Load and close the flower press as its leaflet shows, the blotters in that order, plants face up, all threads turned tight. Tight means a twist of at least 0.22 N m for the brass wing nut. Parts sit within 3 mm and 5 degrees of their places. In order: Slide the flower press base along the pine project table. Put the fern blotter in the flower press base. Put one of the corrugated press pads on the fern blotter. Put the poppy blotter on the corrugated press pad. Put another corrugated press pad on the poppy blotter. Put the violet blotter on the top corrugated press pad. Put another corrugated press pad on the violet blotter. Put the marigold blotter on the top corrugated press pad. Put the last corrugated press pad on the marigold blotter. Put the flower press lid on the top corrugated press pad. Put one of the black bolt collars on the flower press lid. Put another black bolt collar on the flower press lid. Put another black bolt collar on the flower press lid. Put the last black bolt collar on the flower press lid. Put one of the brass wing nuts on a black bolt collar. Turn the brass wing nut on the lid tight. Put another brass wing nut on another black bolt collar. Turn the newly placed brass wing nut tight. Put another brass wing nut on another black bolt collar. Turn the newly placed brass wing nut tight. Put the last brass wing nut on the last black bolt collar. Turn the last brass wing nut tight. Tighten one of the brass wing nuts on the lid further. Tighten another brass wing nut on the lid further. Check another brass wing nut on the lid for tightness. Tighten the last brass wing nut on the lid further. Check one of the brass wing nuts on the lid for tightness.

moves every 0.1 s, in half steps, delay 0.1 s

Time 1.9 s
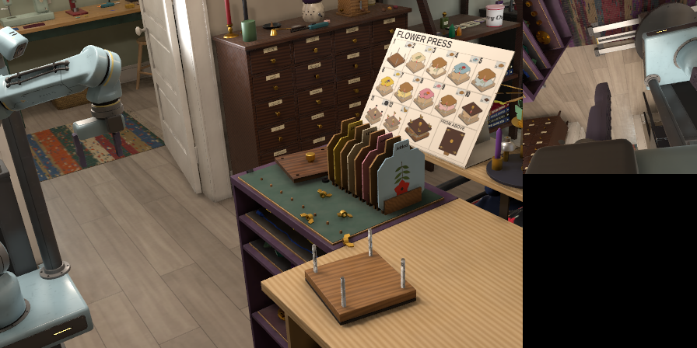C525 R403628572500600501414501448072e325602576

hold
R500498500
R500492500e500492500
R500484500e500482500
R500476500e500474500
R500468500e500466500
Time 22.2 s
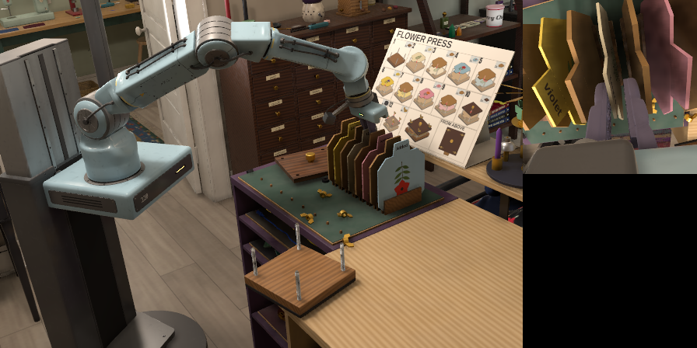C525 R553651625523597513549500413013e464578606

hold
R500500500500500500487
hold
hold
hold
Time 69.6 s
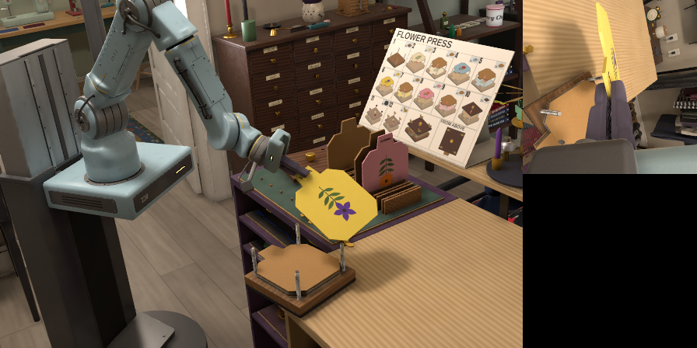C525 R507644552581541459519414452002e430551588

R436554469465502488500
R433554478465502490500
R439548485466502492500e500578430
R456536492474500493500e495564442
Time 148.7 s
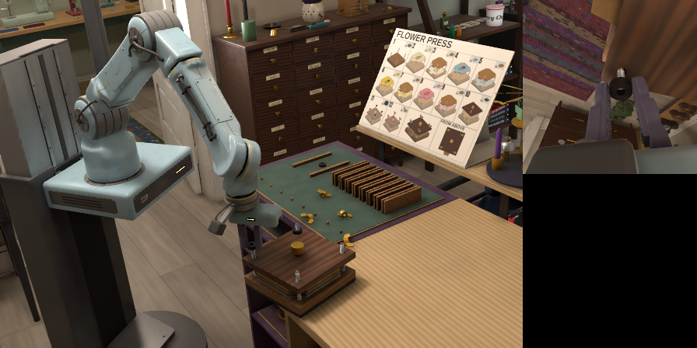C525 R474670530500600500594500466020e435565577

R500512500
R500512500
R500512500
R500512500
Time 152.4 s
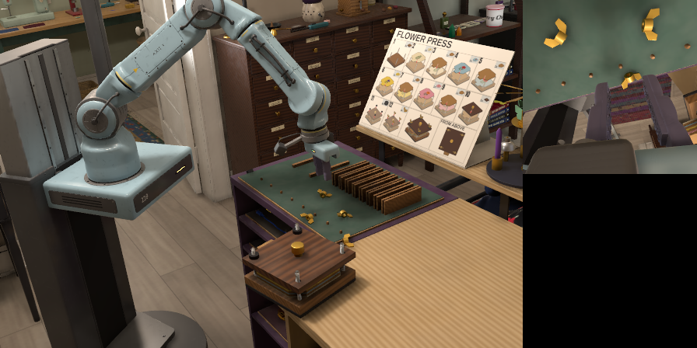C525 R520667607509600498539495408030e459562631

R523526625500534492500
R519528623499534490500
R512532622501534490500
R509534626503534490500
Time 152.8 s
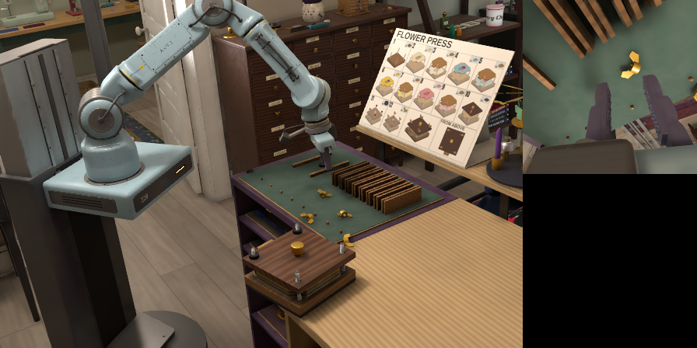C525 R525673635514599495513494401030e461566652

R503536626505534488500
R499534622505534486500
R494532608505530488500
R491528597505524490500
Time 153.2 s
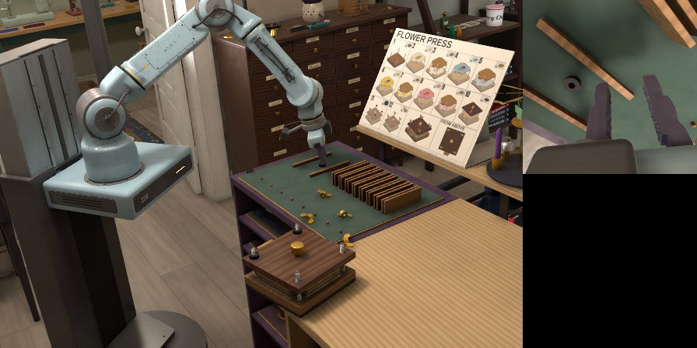C525 R525681662522598495487497401030e459572673

R494520566504518492500e479522559
R496510540502512494500
R497504520
hold
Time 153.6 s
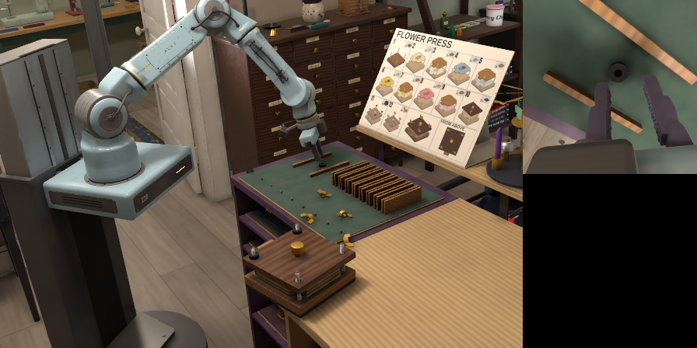C525 R523685675526596494475501403030e454577686

hold
hold
R504518502
R508534502500498500500
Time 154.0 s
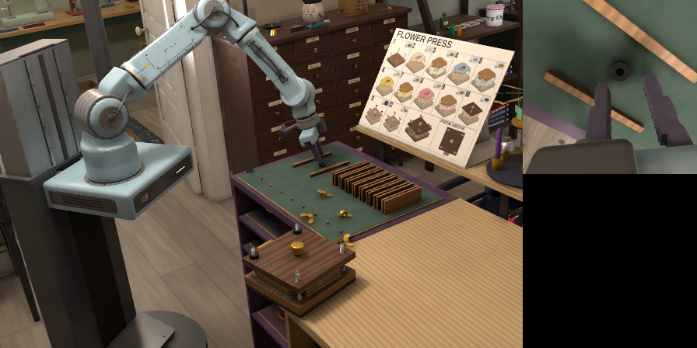C525 R523685675526596494475501403030e454577687

R508534500
R506522496
R504512496
hold
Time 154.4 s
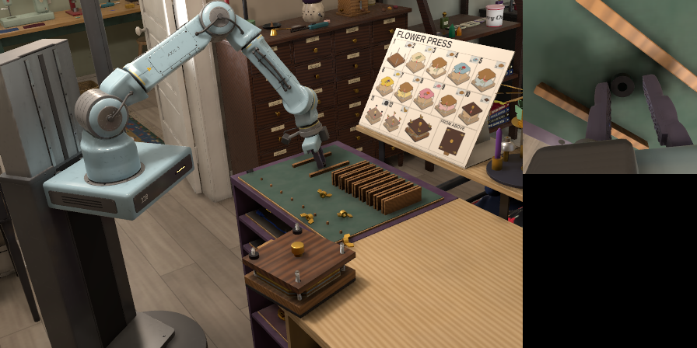C525 R525691675526596494476501403030e457581686

hold
hold
R500500500500500500470
hold
hold
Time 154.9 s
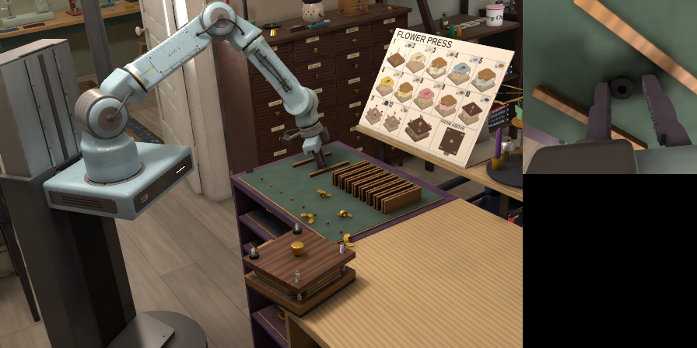C525 R525691675526596494476501403027e458582686

hold
hold
hold
hold
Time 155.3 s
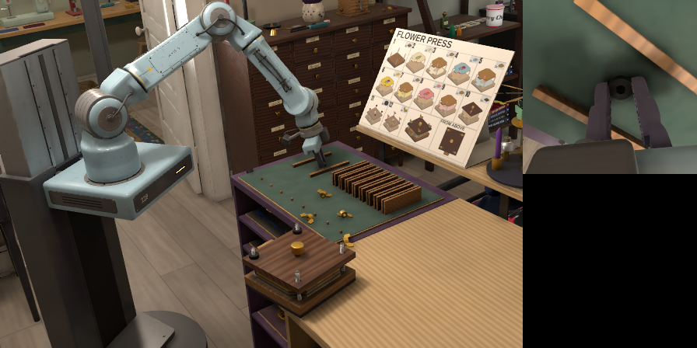C525 R525691675526596494476501403020e458582686

hold
R500488502
R500474500
R506458492500498500500
R513450477500496502500
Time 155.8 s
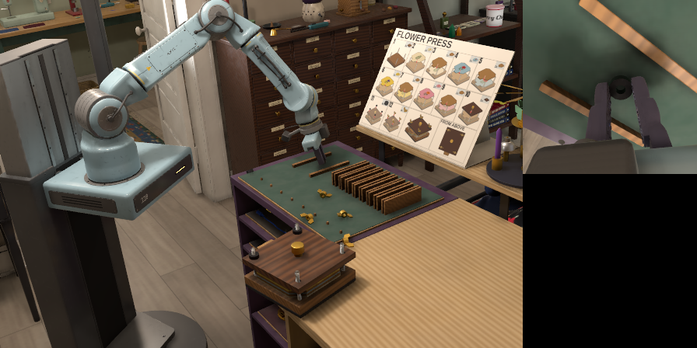C525 R525688675526596494476501403020e457580686

R526456453500492504500
R536468430500486506500
R542478416502484508500
R541482408502484506500
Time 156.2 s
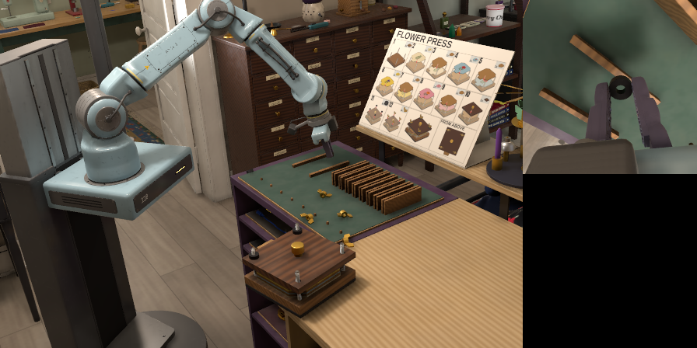C525 R531679663523597496484500401020e459575677

R537482404502484504500e532504422
R533482402502484504500
R529482398502484504500
R525484399502484502500
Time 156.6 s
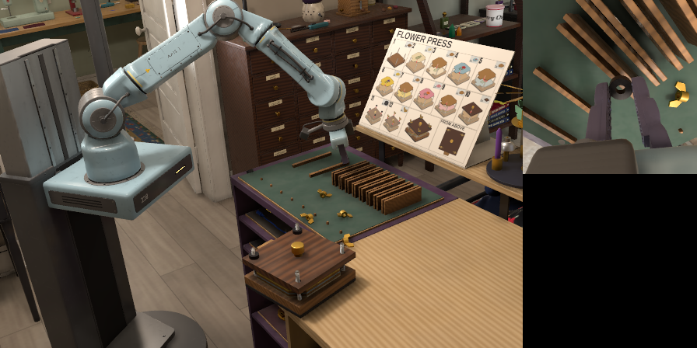C525 R539675641520598501496501400020e465576660

R521484399502486502500
R516484395502486500500
R510486395502486500500
R506486394502486500500
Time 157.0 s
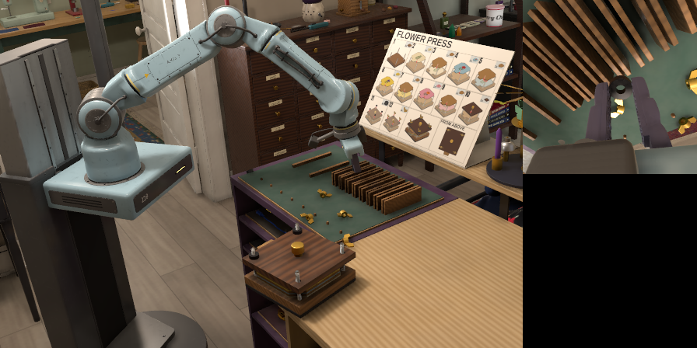C525 R543671619519598504508503400020e469577641

R504488394502486500500
R498490396502488498500e500514428
R492490396502488498500
R490490396502488498500
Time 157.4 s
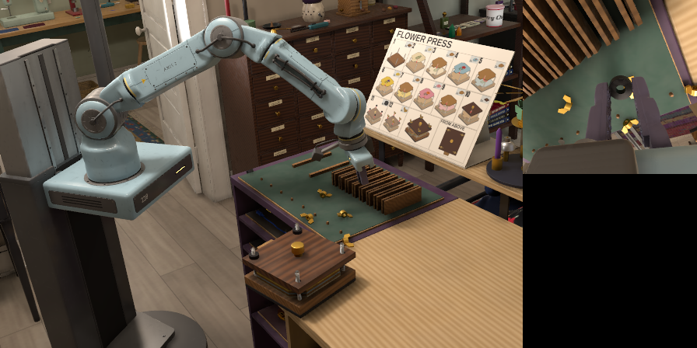C525 R543669593518598508519504402020e469580620

R486492393500488498500
R480494395500490496500
R477494399500490496500
R473494399500490496500
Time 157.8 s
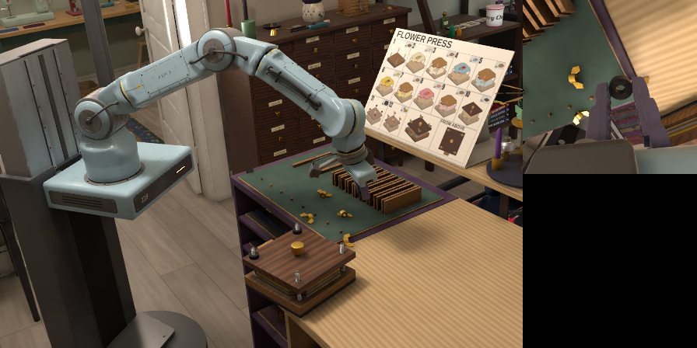C525 R540667573520598510526504404020e467583607

R468494398500490496500
R465494398500490496500
R461496400500490496500
R457496402498490496500e475518443
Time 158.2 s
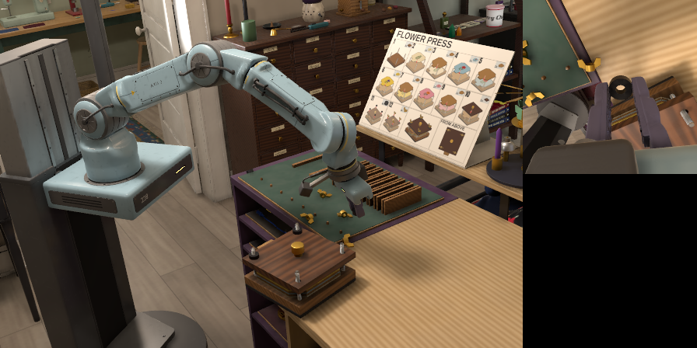C525 R533666550522597511534503406020e462586592

R453496406498492496500
R453500414498492496500
R467510442
R482516471500498498500
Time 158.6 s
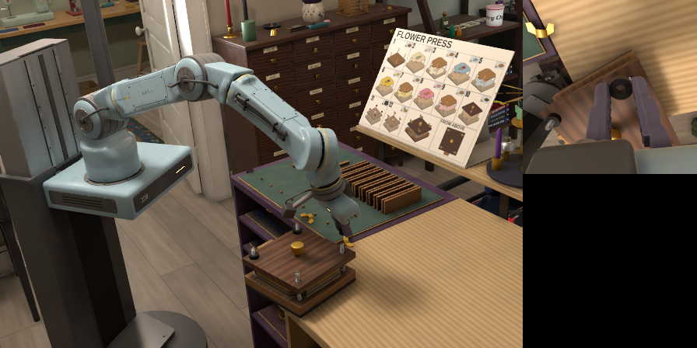C525 R523666531524597511540500408020e456590580

R498514494
hold
hold
R500498502
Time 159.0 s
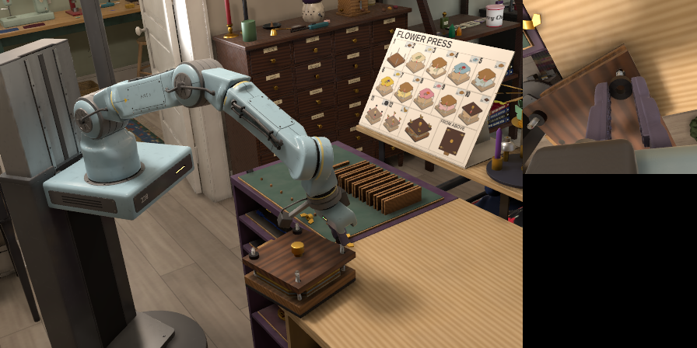C525 R522668529524596511540501408020e454592577

hold
hold
hold
R502504500
R504508500
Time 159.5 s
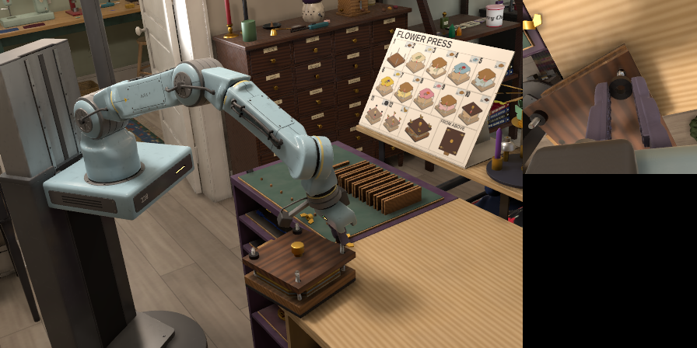C525 R522668529524596511540500408020e454592577

R504510500
R500510502
R500512502
R500514500
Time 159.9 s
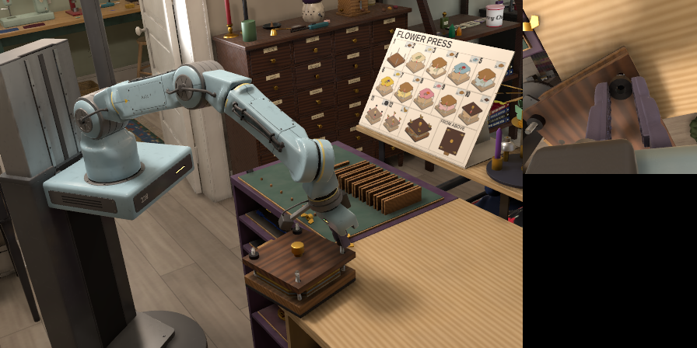C525 R523670529524596511540500408020e455594577

R500514500
R500512500
R500512500
R500510500
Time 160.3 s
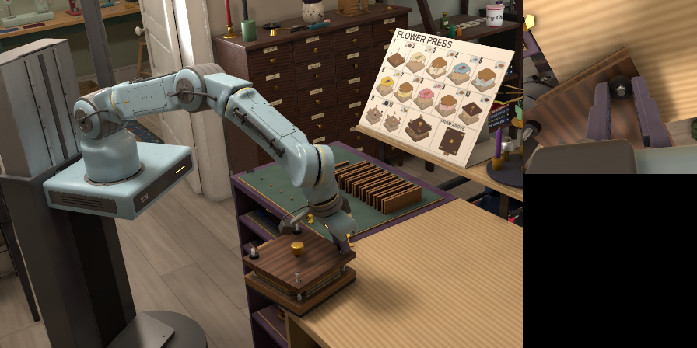C525 R523673529524596511540501408020e455595576

R500510500
R500512500
hold
R500504500
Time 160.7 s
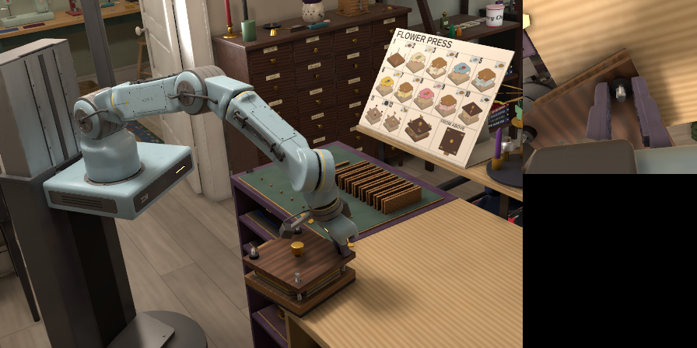C525 R523675529524596511540500408020e455596576

hold
hold
R500502500500500500510
hold
hold
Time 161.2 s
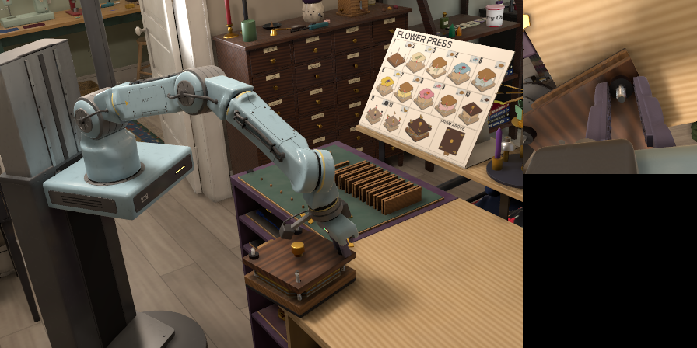C525 R523675529525596511540500408027e455596576

hold
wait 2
R500490502
R498476502
R498462502
